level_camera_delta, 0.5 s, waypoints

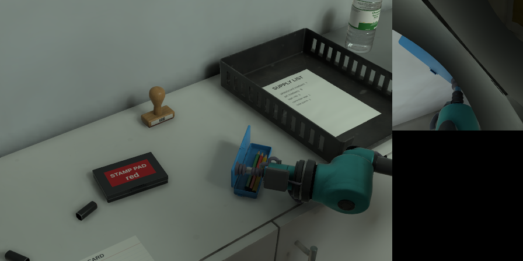R 72 625 722, -95 4 29, -11 87 -48, 0. Camera 667, 1 60 80, 100 -1 0

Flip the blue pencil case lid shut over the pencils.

R501501499500500503540
